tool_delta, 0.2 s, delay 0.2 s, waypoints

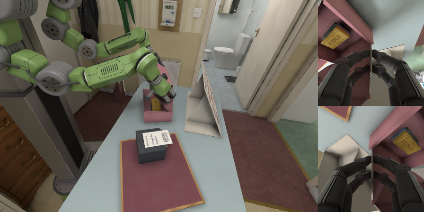R 66 388 565, 43 84 34, -71 7 70, 0, tips 18 -3 145, 18 9 144, -18 8 144, -18 -5 143. L 30 389 830, 50 84 -23, 52 -7 85, 0, tips 18 5 146, 18 -7 146, -18 -7 146, -18 5 146. Base. Camera 553, 4 61 79, 100 -6 0

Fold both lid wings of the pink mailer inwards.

R502515502519495532500t500519488i500474485m500475485r500522486 L501485502481495468501t500477486i500533479m500532479r500469479 B500500500
